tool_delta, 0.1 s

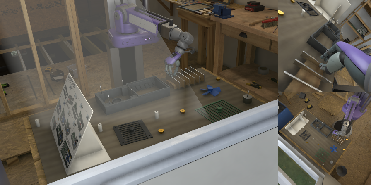R 150 782 1644, 0 100 0, -90 0 -44, 13, tips 15 33 122, 24 61 123, 6 62 123, -9 31 78, -18 32 71. Base. Camera 870, -3 48 88, 100 7 0

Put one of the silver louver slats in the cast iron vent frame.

R500499507500500500501t500500500i500500500m500500500r500500500l501500500 B500500500
